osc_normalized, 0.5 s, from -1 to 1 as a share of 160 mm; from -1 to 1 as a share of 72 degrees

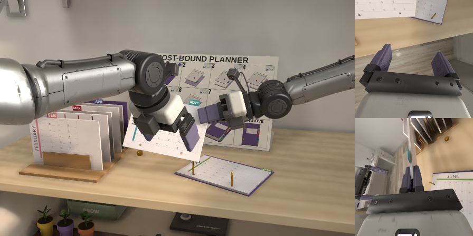R 195 -74 919, 35 90 -27, 72 -44 -54, 4. L 60 45 926, 34 -41 -85, -77 -64 0, 94. Base. Camera -636 216 1184, 92 -25 -29, -26 -96 -1

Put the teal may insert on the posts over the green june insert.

[-0.135, -0.354, -0.180, 0.169, 0.220, -0.070, 1.00, 0.000, 0.000, 0.000, 0.000, 0.000, 0.000, -1.00, 0.000, 0.000, 0.000]
